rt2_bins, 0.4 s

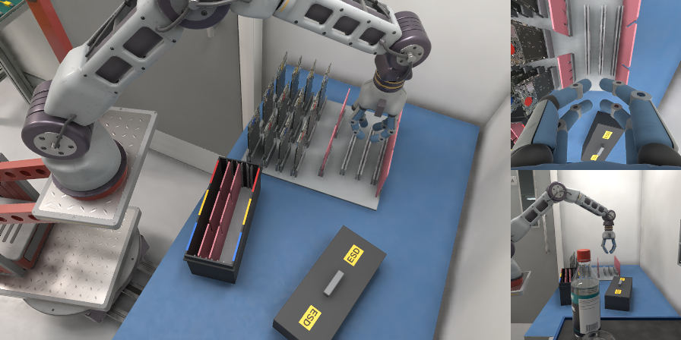R 938 142 193, -1 0 -100, 98 -18 -1, 11, tips 18 -13 146, 18 13 147, -18 13 146, -18 -13 146. Base. Camera 763 -469 916, -8 54 -84, 99 14 0

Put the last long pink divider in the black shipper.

0 181 161 106 128 128 125 233 128 128 128 128 128 128 128 128 128 128 128 128 128 128 128
